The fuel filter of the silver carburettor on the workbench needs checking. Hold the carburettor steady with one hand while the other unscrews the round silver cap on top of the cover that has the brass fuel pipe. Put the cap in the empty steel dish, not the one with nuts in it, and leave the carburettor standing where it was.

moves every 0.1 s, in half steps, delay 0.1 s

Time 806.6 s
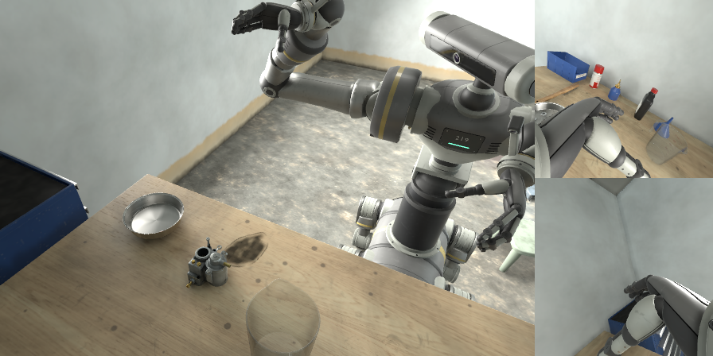C538 R498553431459540418411461525081t513490603i518589604m503590605r489590602l476588586e510608503 L584601353411544492487490599081t513510603i518411604m503411605r489410602l476412586e676614336

hold
R499508496 L498508498e486530498
R495524491502500498500e491524482 L497526493502500498500e456580495
R490544486e483544467 L492554487505500497500e439618490
R490554486502500498500e480560460 L484592473511500494500e458622487
R497554493e480564460 L480614464515500492500e484610487
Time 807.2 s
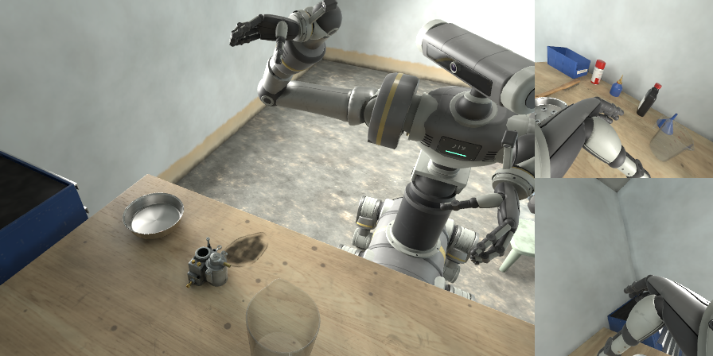C538 R496561429460542419411462524081t513490603i518589604m503590605r489590602l476588586e509613499 L583610351412546494487487598081t513510603i518411604m503411605r489410602l476412586e669629335

R504544503e482556463 L483608469515500492500e494594487
R503536505500500500500e483546469 L488592476513500494500e490578484
R501536504e483544469 L488594478513500492500e490580484
R503534507500500502500e483544469 L488596478513500492500e490580486
R494512473506500499500e502500502 L501500494500500502500
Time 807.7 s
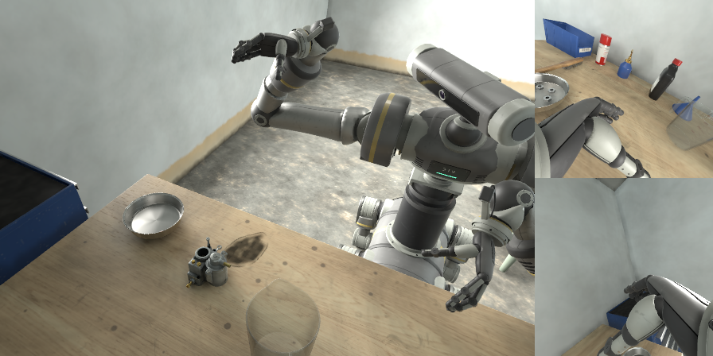C538 R499566434459538417412461526081t513490603i518589604m503590605r489590602l476588586e504627491 L580631345414551499486478597081t513510603i518411604m503411605r489410602l476412586e666652331

hold
hold
hold
hold
hold
Le507486495
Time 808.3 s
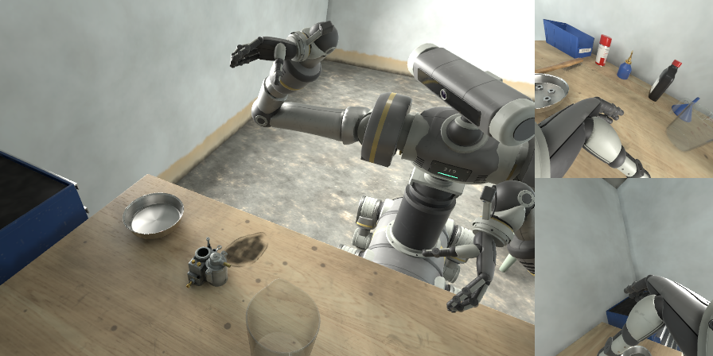C538 R496570429460543419411461524081t513490603i518589604m503590605r489590602l476588586e504627491 L580632344414551498485478596081t513510603i518411604m503411605r489410602l476412586e667652332

Le512478492
L500496498
hold
hold
hold
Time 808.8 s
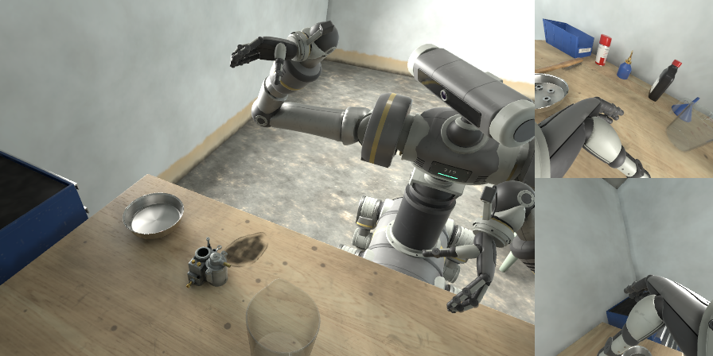C538 R497570429460542419411461524081t513490603i518589604m503590605r489590602l476588586e504627491 L580632344414551498485478596081t513510603i518411604m503411605r489410602l476412586e668649330

hold
hold
Rr500497501 L500500500
Ri501500500m501500500r500480500l501490505
Ri502500500r501451484l504464503
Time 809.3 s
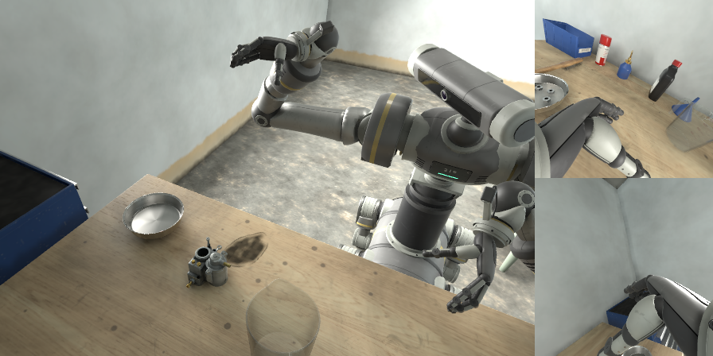C538 R497570429460543419411461524081t513490603i518589604m503590605r489590602l476588586e504627491 L580632344414551499485478596081t513510603i518411604m503411605r489410602l476412586e668649331

Rm502500500r502449462l506447484
Rr502466457l505456462
Rl502480462
hold
Rl500501493
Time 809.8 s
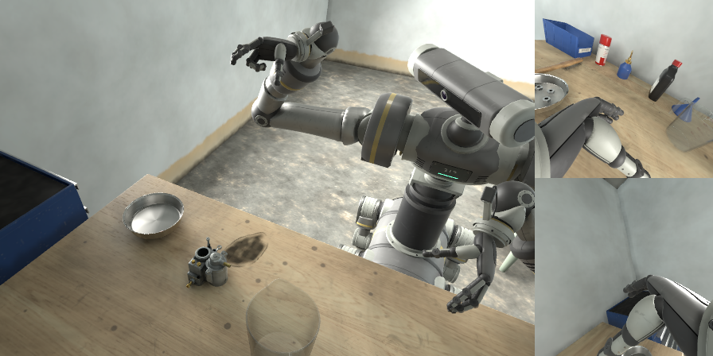C538 R497570429460543419411461524081t513490603i520589604m505590605r491533561l482531558e504627491 L580632344414551499485478596081t513510603i518411604m503411605r489410602l476412586e668649331

R499504496t500502501i500495501m500498500r500501496l500501497 L494498499500504498500
R494516485502498498500t500506501i500491501m500494500 L478486500501516494500t500499500i500501500m500501500r500501500l500501500
R489532472507496497500t500509501i500489501m500491500 L455470503502530486500
R481548458511494498500t500510501i500489500m500489500r500500499 L428456504504544476500
R476558449513494496500t500511500i500490500m500489500 L405450510503548470500
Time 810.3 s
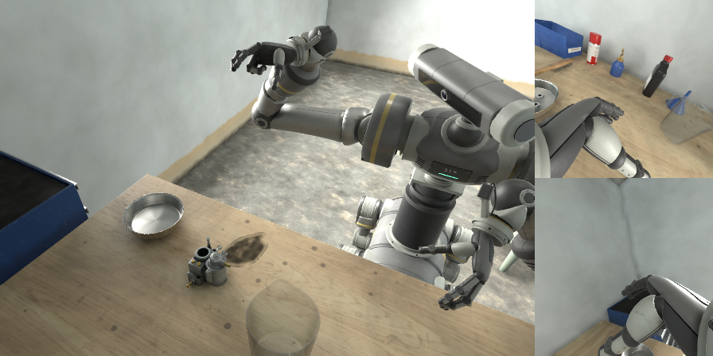C538 R496573426461545419410462522075t513495604i520580605m505584605r492534556l482533550e504629490 L575629345417556509495478597081t513509603i518412604m503411605r489411602l477413586e664646329

R475564443517492495500t500511500i500489500m500489500 L390464516497532469500e389426500
R475564443519492495500t500511500i500495500m500489500 L383484521489512472500e382428513
R477562445521492493500t500505500i500496500m500495500 L384506527481492483500e395420521
R477560443524490492500t500504500i500496500m500495500 L387522534470478497500e413404526
R479560444526490492500t500504500m500496500 L394534539460472511500e417416537
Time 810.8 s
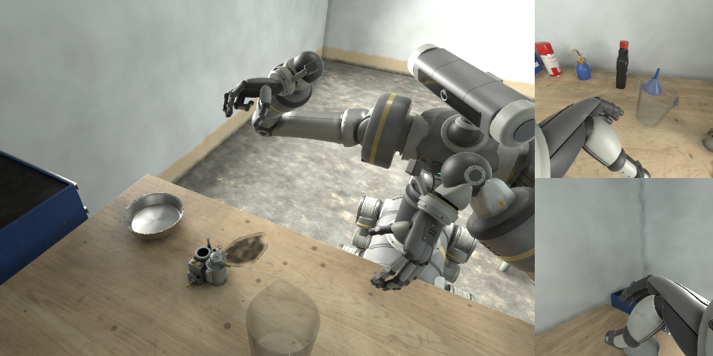C538 R489590411469559425407463509046t513510605i520568605m505568605r492534555l482533550e505634490 L547623350438575521511482598081t513509603i518412604m503411605r489411602l477413586e636627331

R479560444526490492500 L401538546451476524500e409458550
R477560441528490490500t500507499i500496499m500496499 L411538558447486536500e412498554
R478560439532488489500t500499500i501500500m500499500 L422536566448500542500e425524550
R480558440534488489500t499500500i500501500 L433530572454516545500e447556540
R480558440534490489500t500498500 L437530571462532544500e471588528
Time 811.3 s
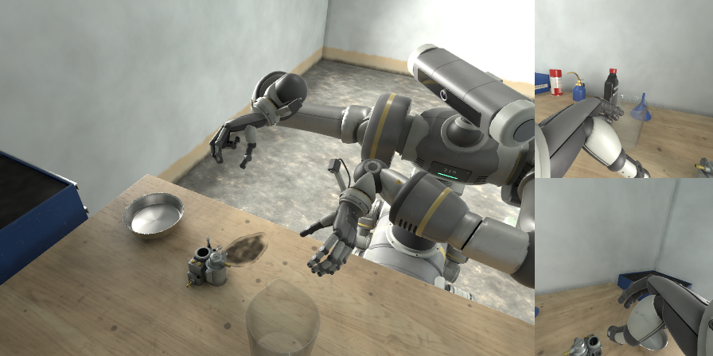C538 R484607396482579442405472491035t513516604i520563605m505564605r492534555l482533550e504622490 L520631362421558480494525597081t513509603i518412604m503411605r489411602l477413586e614617343

R480560438536490490500m500501500 L434538556477546539500e498606514
R480560438540490490500 L426546530497554528500e517606507
R480560438542492491500 L418554490523552510500e522576504
R482558440540492490500 L419552462541542495500e512532502
R483550446536494492500 L431540452547528486500e497500504
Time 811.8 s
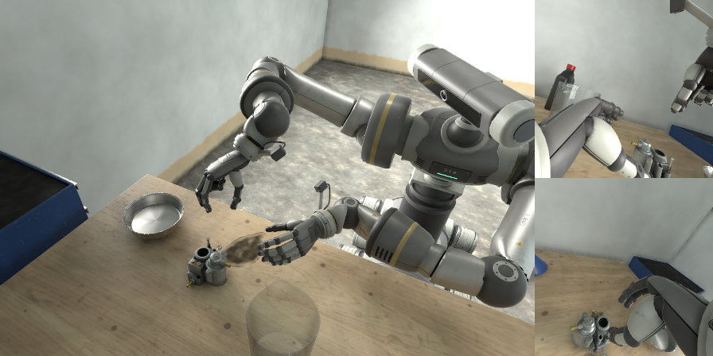C538 R478624380494596473404487475039t513514604i520565605m505565605r492534555l482533550e505590478 L500642375405531510521537591081t513509603i518412604m503411605r489411602l477413586e612641348

R485542457531496495500 L446528457543516483500e487484504
R491530468523498498500 L465516468533508485500e487478504
R495520479516498499500 L477510478522504489500
R497508491 L489504490511502494500
L497502495
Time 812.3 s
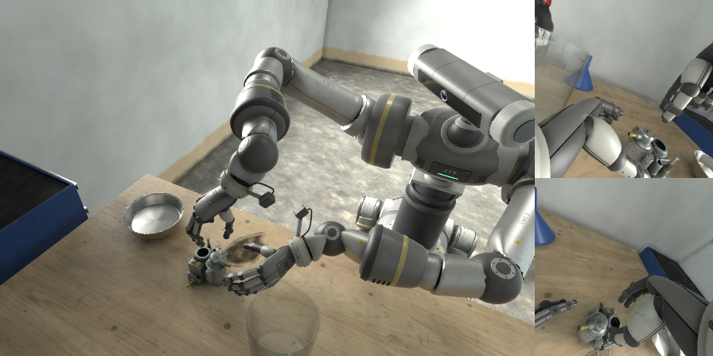C538 R475635370500600499405499470039t513514604i520565605m505565605r492534555l482533550e507580457 L487649366413534535538502593081t513509603i518412604m503411605r489411602l477413586e609638350

R500500500 L500500498
hold
hold
hold
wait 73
R500502500 L493506503
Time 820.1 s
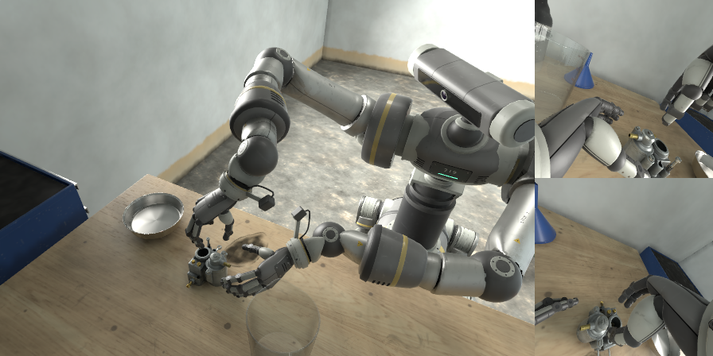C538 R475635370500600500405500470039t513514604i520565605m505565605r492534555l482533550e507579456 L487650366413534536538500593081t513509603i518412604m503411605r489411602l477413586e609638350

R500504500 L487512506
R500508500 L478520511
R500510500 L470524511
R502510500 L465522512
R502510500 L467520515500500502500t500494501i500505501m500502500r500502500l500516506e472502534
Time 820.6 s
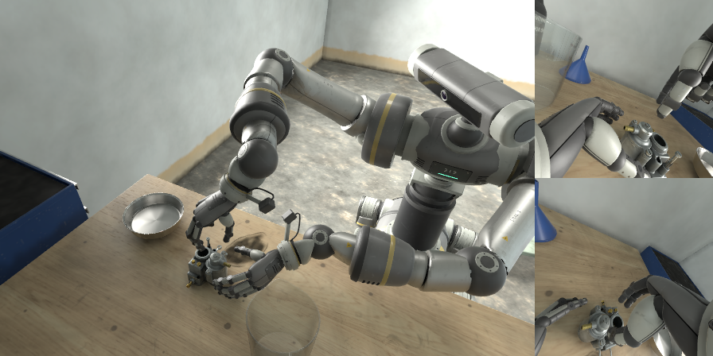C538 R475637370500600500405500470039t513514604i520565605m505565605r492534555l482533550e507580456 L481654368413534536538500593081t513509603i518412604m503411605r489411602l477413586e605640354

R500510500500500502500 L472514511t500491501i500509501m500505500r500505500l500519506e477498529
R500510500t500502500i500498500m500498500 L478506509t500488501i500511501m500508500r500508500l501517505e482498523
R500512500t500504500 L489502504t500488500i500511500m500510500r500510500l501509501e490500512
R502512500500502502500t501515498i500493499m500493499r500500498l501500499 Lt500488500i500499500m500511500r500511500l500506500
R502512500t500501500i500499500m500499500r500499500l501500500 L500500502t499500500i500498500m500511500r500511500
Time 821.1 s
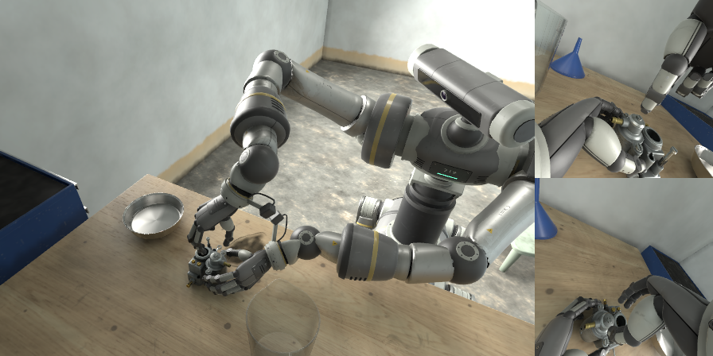C538 R476640370499600499405499470035t513516604i520563605m505563605r492534555l482533550e506581456 L476656370413534536538500593064t513498604i518421605m503420605r490421602l477433592e600641361

R500510500r500500501 Lt500489500i500507501m500502500r500504500l500491500
R500510500r500500501 Lt502471496i500518500m500507499r500501500
R500512500 Lt504453488i499526498m500511499
R500510500500500502500 Lt504451485i499528498m500514499
R500508500 Lt504454484i499531496m500518498l500501500
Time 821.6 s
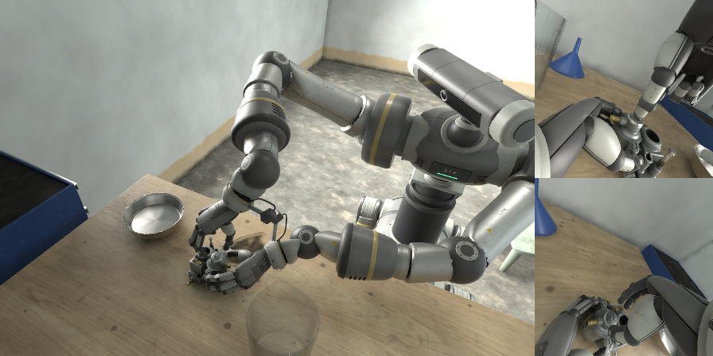C538 R476643370498600499405498470033t513516604i520562605m505562605r492534555l482533550e506581455 L475657370413534536538500593055t513489604i518422605m503420605r490427602l477425592e600641361

R500506500 Lt504460486i499534495m500521497r500503500l500503500
R500506500
hold
hold
hold
R503506496500516500500t500502500i500499500m500499500
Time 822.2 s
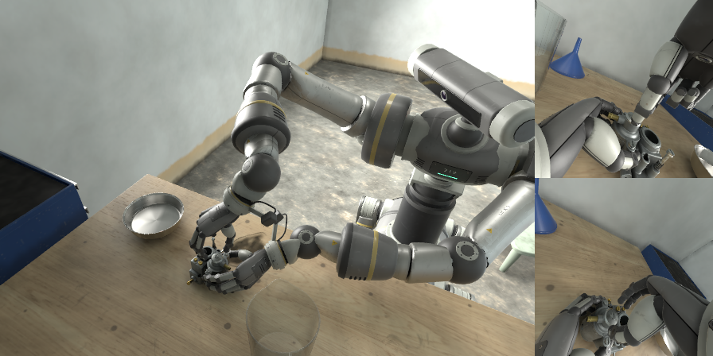C538 R476644370497600499405497470033t513516604i520562605m505562605r492534555l482533550e506582455 L476656370413534536538500593055t512488603i518421605m503420605r490429602l477428592e600641361

R505510493500532500500t500509499i500496499m500496499r500500499l500500499
R505512493500524502500t500503500i500499500m500499500r500500499l500499500
R502514498t500499500r500500501
R500512502r500500501l500500501
R500508500t500500501i500499500m500499500
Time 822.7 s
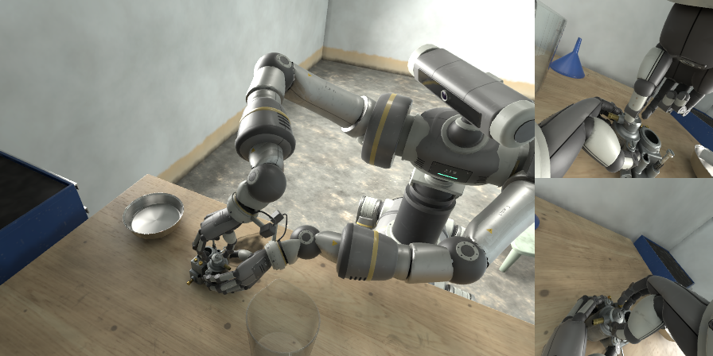C538 R477647369496600499401496485028t513520604i520560605m505561605r492534555l482533550e507580450 L476656370413534536538500593055t512488603i518421605m503420605r490429602l477428592e600641361

R500504498t500504500i500495500m500495500
R500502500 Lt506460486m501521497
Rt500505500i500495500m500496500
Rt500504499i500498499
Rt502523492i499489497m499490496r500500498l500500498
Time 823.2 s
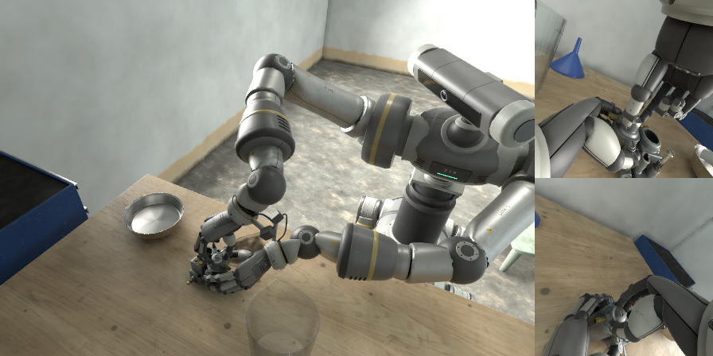C538 R477648369496600500401496485021t513522605i520556605m505556605r492534556l482533550e506581449 L476657370413534536538500593055t513488603i518421605m504420605r490429602l477428592e600641361

Rt505538480i498481493m499482491
Rt506542475i497478491m499479489r500500497l501500498
Rt506540477l501500498
Rt505532482i497484493m500482491r500500498
Rt504527487i498486495m500485493r500500498l500500498
Rt503520492i499490497m500488495r500500498l500500498
